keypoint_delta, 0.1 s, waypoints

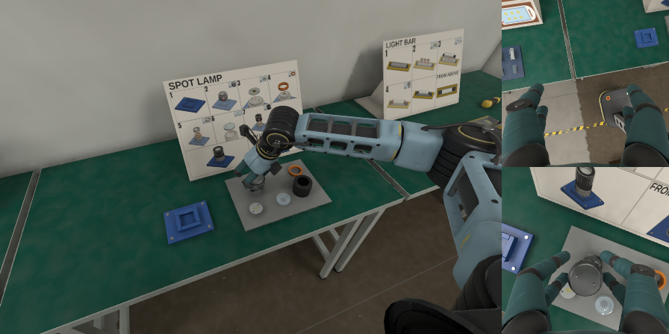R 3 496 453, -27 92 29, 73 0 68, 41, tips 19 -29 131, 19 29 131, -19 33 132, -19 -33 132. L -458 260 -3, -4 91 41, 98 -3 17, 112, tips 19 66 131, 19 -66 131, -19 -66 131, -19 66 131. Base. Head -23 46. Camera 581, 0 72 69, 100 0 0

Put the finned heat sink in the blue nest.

R355499426500500502503500500t500500501i500500500m500487498r500513498 L500500499500500501500500501 B500500500 E503500
